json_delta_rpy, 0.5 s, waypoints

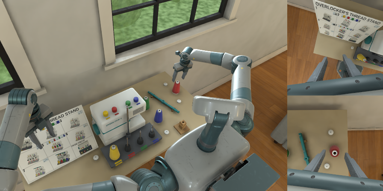R 691 -482 141, 17 -3 -98, -17 -99 0, 72. L 484 479 403, 0 0 -100, 41 -91 0, 58. Base. Camera -146 424 1204, 56 -40 -72, -56 -83 3

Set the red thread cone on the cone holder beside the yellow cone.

{"right": {"position": {"x": 0.5, "y": 0.6, "z": -72.3}}, "left": {"position": {"x": 0.1, "y": -0.2, "z": 0.0}}}
